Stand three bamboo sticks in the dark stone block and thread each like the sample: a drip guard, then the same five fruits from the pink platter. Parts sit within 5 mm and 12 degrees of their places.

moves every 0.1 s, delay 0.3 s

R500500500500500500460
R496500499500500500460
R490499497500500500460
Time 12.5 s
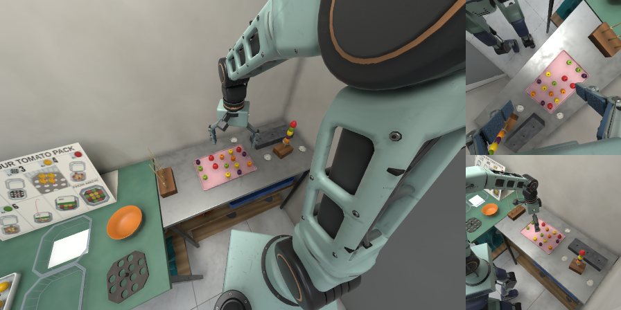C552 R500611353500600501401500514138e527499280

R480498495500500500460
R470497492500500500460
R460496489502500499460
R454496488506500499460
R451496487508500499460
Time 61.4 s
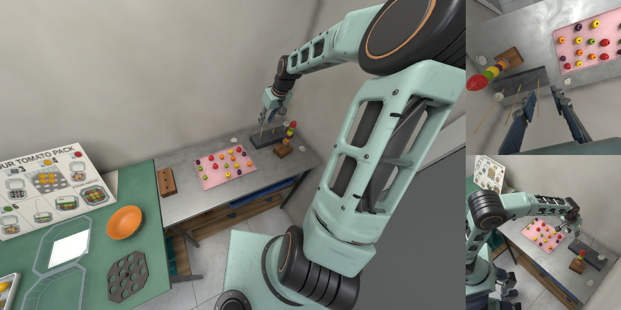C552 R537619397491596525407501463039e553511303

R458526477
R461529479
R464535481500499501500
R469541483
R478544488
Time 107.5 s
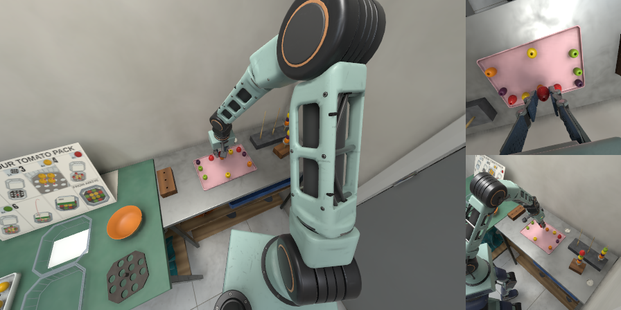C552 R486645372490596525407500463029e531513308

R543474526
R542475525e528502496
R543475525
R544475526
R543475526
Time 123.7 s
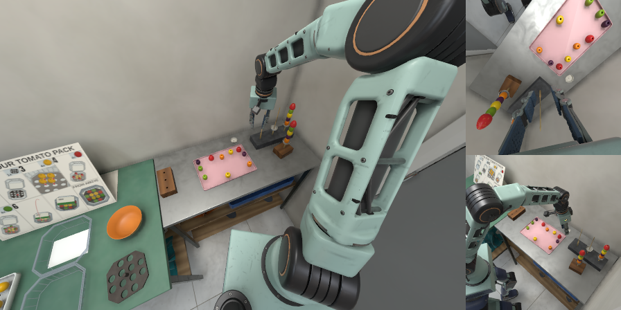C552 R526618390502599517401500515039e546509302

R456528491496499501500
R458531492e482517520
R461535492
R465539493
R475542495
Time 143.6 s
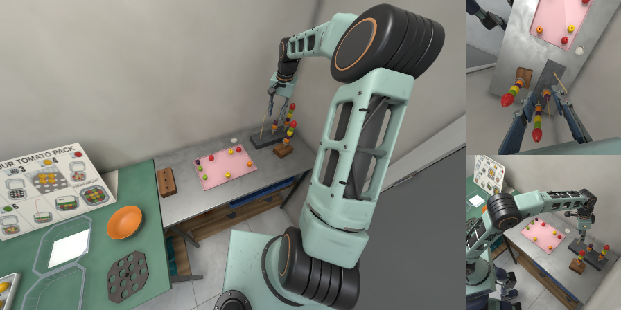C552 R550614402504599509410500544040e552517312

R465518462499489500500
R462521465499489500500
R461522468499489500500
R460524470499489500500
R460525473499488500500e492502505
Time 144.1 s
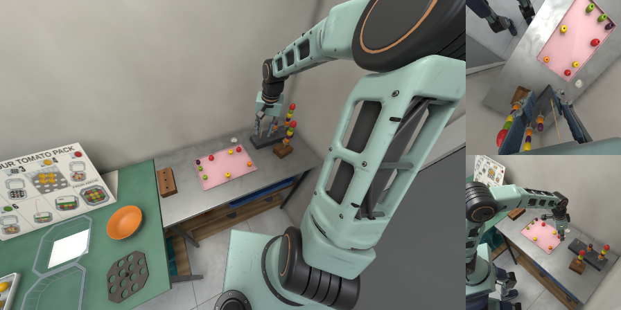C552 R532621379502599510403500524040e546506298

R459529474499486501500
R461530475499485501500
R463533476500487501500
R465536479500489501500
R472539483500492500500
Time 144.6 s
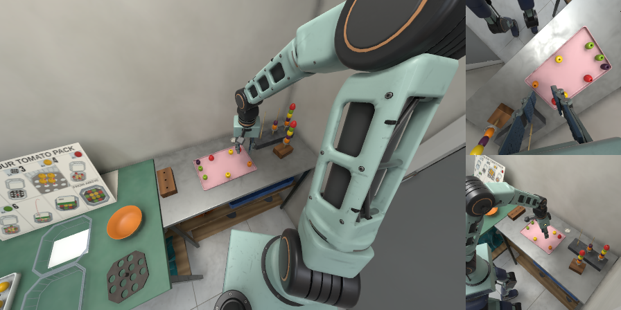C552 R510635363501600510400500502040e540506298

R480539487500494500500
R489530493500495501500
R497520497500497501500
R500509500
R500502500500499500500
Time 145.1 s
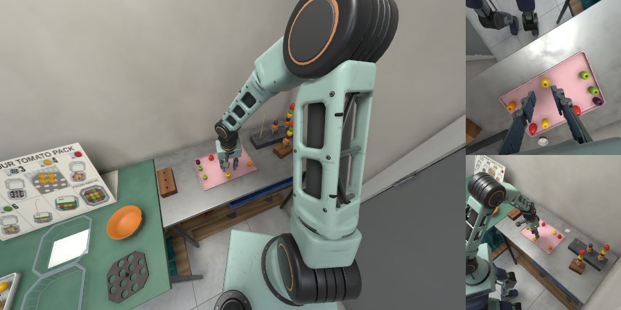C552 R494654353499600509401500483040e529513309

hold
R501500500
hold
hold
hold
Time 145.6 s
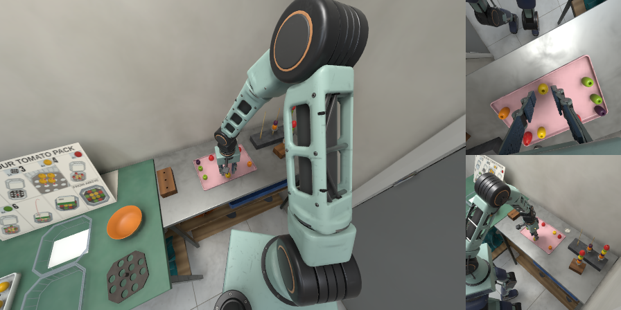C552 R493660352498600509402500480040e527516312

R500507500
R499513500
R499516500
R500515500
R500509500
hold
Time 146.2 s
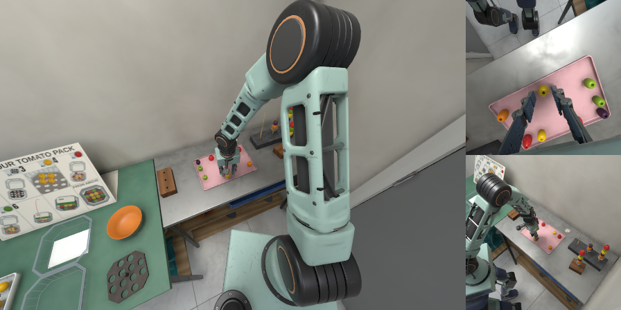C552 R493663352498600509402500479040e526518314

hold
R501500500500500500483
hold
R500500500
hold
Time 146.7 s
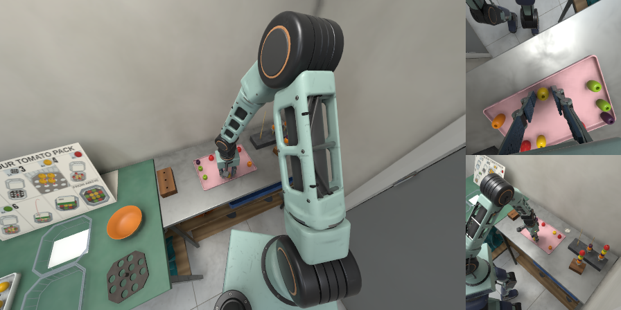C552 R493667352498600509402500479040e523520316

hold
hold
R500493500
R500484500
R502471501
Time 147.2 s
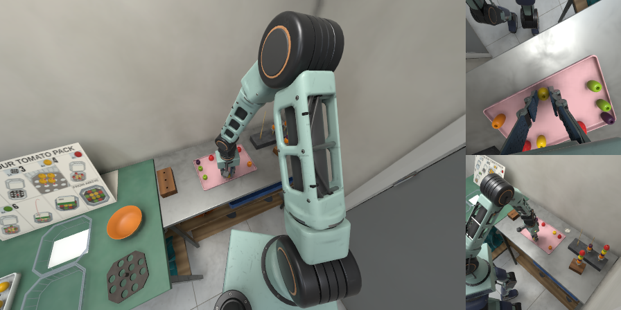C552 R493667352498600509402500479027e524520316

R505462504
R512458513
R521458522
R527461528
R530463531
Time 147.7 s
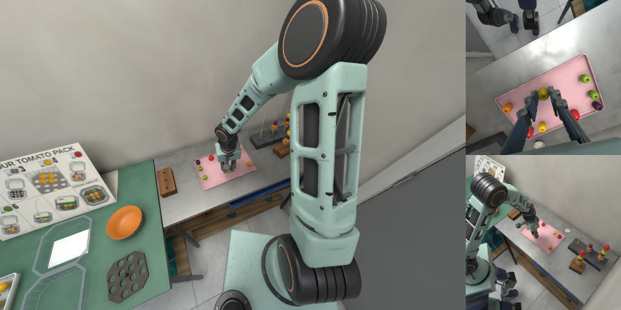C552 R494653354498600510402500479027e529514309

R531467532e523498494
R532469533e521500497
R534469535
R534470536
R533471535
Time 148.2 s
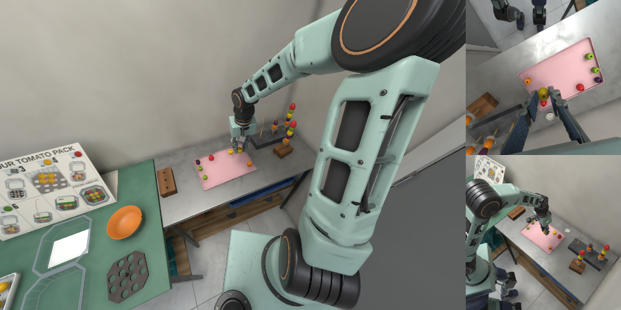C552 R510632369498600509402500479027e543508302

R534471535
R535472535
R534474535
R535474536
R535475537
